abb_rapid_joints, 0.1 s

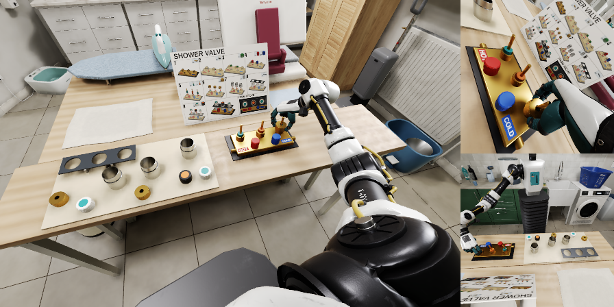R joints 29 48 68 66 -73 -40, 510 -537 60, -1 0 -100, 92 39 0, 38, tips 16 20 124, 24 73 125, 6 74 125, -10 40 60, -21 40 55. Torso joints 335. Base. Camera 81 -44 630, 54 -32 -78, -48 -88 2
MoveAbsJ [29.5,48.4,68.4,66.4,-73.3,-40.5], vmax, fine, tool0;
g_MoveTo 37.7;
Set_thumb [16.0,20.4,124.4];
Set_index [24.3,72.6,125.2];
Set_middle [6.2,73.5,125.0];
Set_ring [-9.8,40.0,60.3];
Set_little [-21.0,39.9,54.6];
Set_torso [335.2];
Set_base [0.0,0.0,0.0];

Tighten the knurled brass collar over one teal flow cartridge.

MoveAbsJ [21.4,48.7,79.2,54.6,-65.7,-13.6], vmax, fine, tool0;
g_MoveTo 23.2;
Set_thumb [17.0,55.6,112.3];
Set_index [21.6,54.4,120.3];
Set_middle [5.9,56.2,119.1];
Set_ring [-9.8,40.6,57.6];
Set_little [-20.8,40.1,53.4];
